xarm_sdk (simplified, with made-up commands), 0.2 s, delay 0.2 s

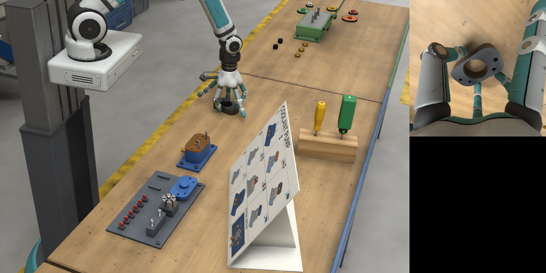R 472 283 21, 0 0 -100, 43 90 0, 78, tips 0 -47 147, 110 -35 132, 28 38 146, -28 38 147, -108 -35 134. Base. Camera 853 -1444 1020, -22 81 -55, 96 28 3
arm.set_servo_cartesian([471.6, 283.3, 21.3, -179.8, 0.1, 154.4])
arm.set_gripper_position(419)
arm.move_thumb(0.0, -46.8, 146.8)
arm.move_index(110.1, -35.4, 131.8)
arm.move_middle(27.8, 38.0, 146.4)
arm.move_ring(-27.6, 38.0, 146.7)
arm.move_little(-108.0, -35.3, 133.6)
base.move(0.0, 0.0, 0.0)

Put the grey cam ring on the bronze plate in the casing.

arm.set_servo_cartesian([471.3, 283.3, 19.1, -179.9, 0.1, 154.4])
arm.set_gripper_position(377)
arm.move_thumb(0.0, -41.8, 146.8)
arm.move_index(113.6, -36.5, 128.2)
arm.move_middle(24.8, 34.0, 146.4)
arm.move_ring(-24.6, 34.0, 146.7)
arm.move_little(-113.0, -36.3, 128.6)
